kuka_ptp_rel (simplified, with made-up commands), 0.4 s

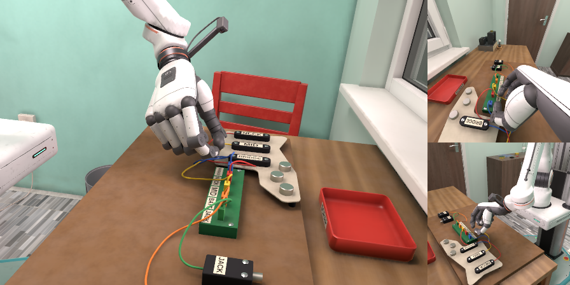R joints -30 16 123 -81 73 159, 581 61 834, 56 -10 -82, -12 -99 4, 6, tips 24 47 155, 25 87 157, 9 62 105, -14 57 94, -30 55 84. Torso joints 397. Base. Camera 645 -515 1106, -12 91 -40, 99 15 6

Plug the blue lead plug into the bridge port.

PTP_REL {A1 -3.95, A2 -11.90, A3 7.79, A4 0.39, A5 2.66, A6 -2.56}
GRIP(5.9)
